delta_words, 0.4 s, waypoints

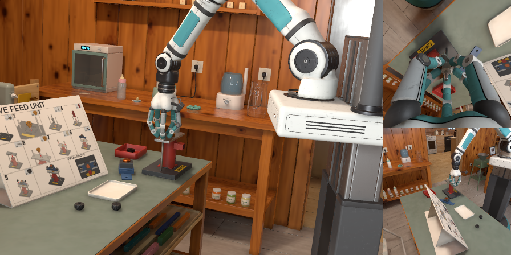R -69 406 1689, 0 100 0, -94 0 34, 27, tips 0 -22 146, 20 -7 146, 12 17 146, -13 17 146, -21 -7 146. Camera 565, 2 22 98, 100 -8 0

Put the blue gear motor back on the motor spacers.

R up 7 away 1 open 1t500500501i501500500m501501500r499501500l501500501
